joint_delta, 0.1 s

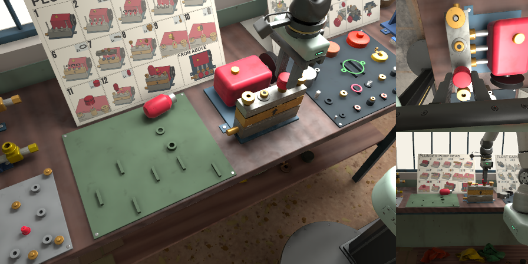R joints 53 11 -16 126 5 43 108, 187 -356 143, 0 -1 -100, 0 -100 1, 31. Torso joints 532. Camera 587 5 621, -28 -53 -80, -89 45 1

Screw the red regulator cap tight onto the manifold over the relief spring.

R457505454497512507750490
